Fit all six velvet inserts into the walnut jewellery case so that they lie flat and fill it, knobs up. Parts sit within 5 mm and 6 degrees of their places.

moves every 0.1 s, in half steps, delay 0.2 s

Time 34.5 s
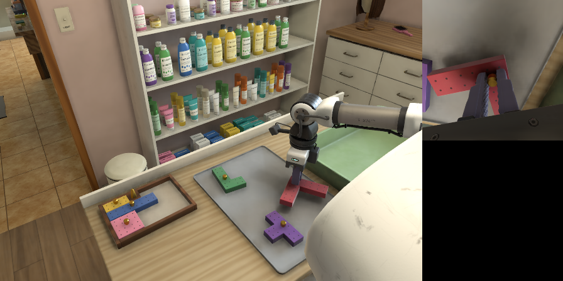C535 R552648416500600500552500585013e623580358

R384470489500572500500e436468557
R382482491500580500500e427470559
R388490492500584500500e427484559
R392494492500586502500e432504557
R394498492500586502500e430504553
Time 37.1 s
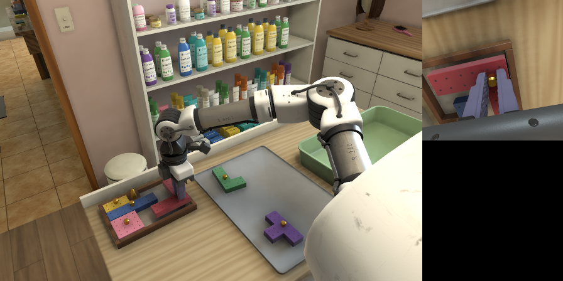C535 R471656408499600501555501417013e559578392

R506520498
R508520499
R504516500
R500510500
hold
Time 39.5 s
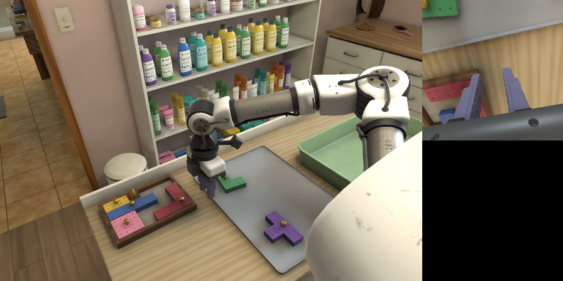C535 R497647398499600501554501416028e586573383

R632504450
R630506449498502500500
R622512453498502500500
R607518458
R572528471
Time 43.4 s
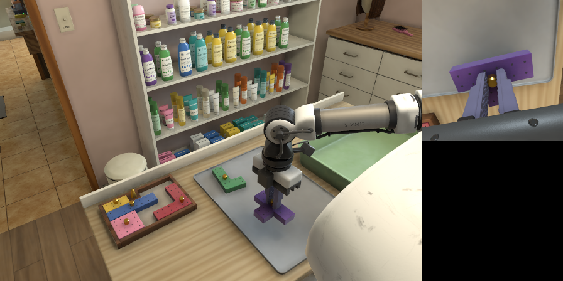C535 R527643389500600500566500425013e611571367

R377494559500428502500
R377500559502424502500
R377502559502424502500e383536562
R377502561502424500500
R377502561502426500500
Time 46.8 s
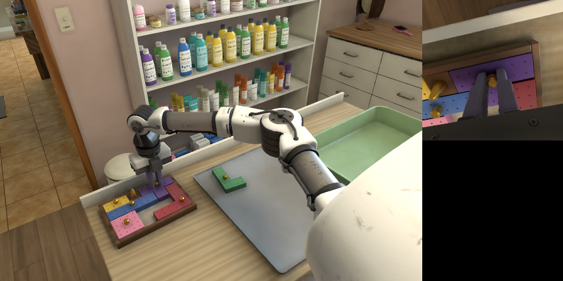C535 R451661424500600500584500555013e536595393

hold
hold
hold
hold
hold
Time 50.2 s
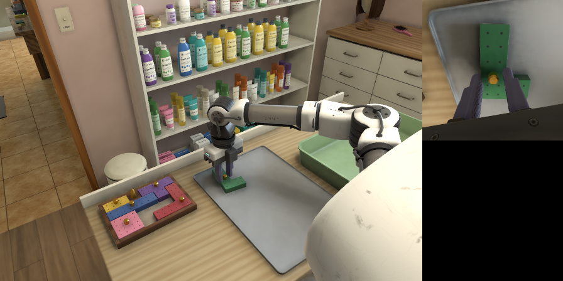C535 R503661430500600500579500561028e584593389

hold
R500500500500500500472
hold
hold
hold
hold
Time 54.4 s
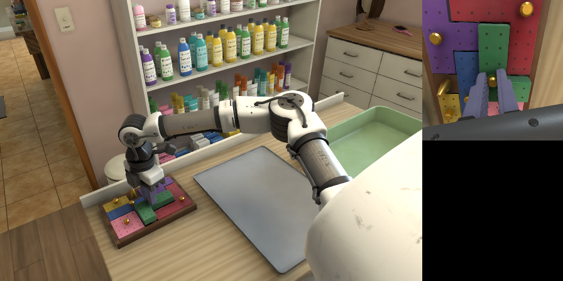C535 R450658403500600500574500433013e540586392

R500518500
hold
hold
hold
R500502500500500500515
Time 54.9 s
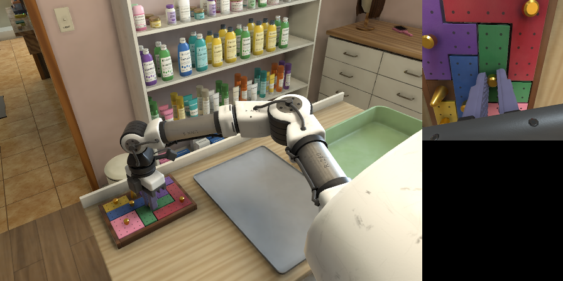C535 R450661403500600500574500433013e540587393

hold
hold
hold
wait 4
R500474500
R502446500
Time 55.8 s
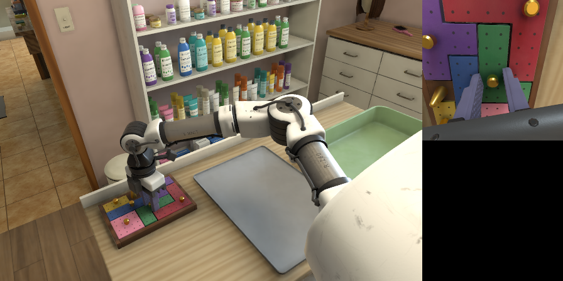C535 R450661403500600500574500433028e540587393

R504408500
R508386501500500500540
R518376503500500500540
R530386506500500500540
R534414506500500500540
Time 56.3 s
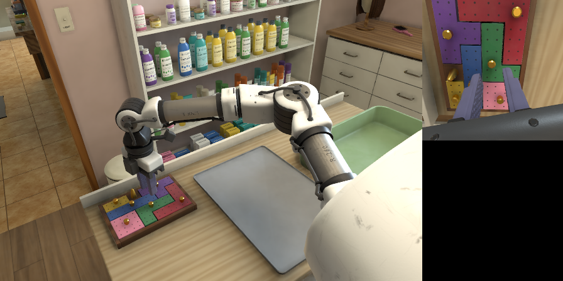C535 R452639404500600500574500433028e542576391

R528444506500500500537
R516474503
hold
hold
R500500500
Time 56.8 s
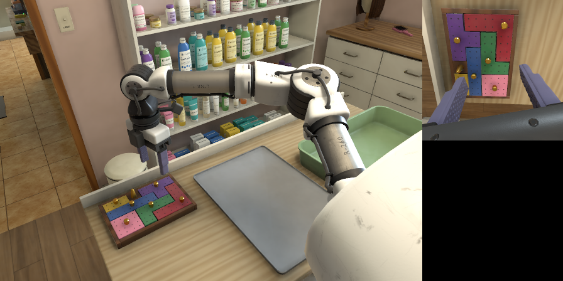C535 R458626405500600500574501433070e548570389

hold
hold
hold
hold
hold
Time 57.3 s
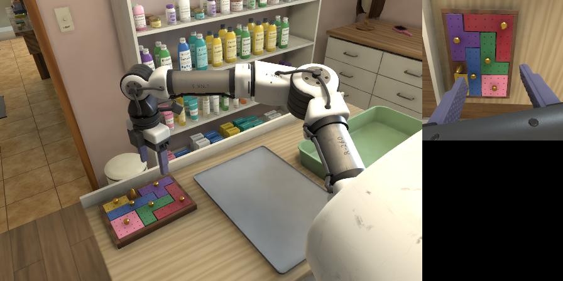C535 R458626405500600500574501433070e548570389

hold
hold
hold
hold
hold
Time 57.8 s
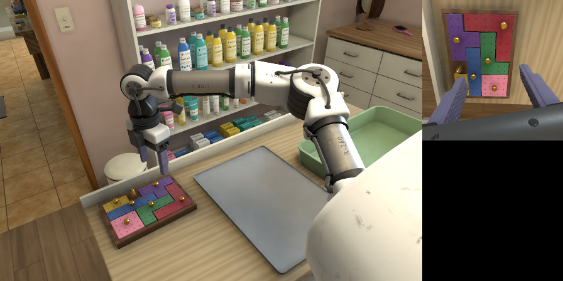C535 R458626405500600500574501433070e548570389

done
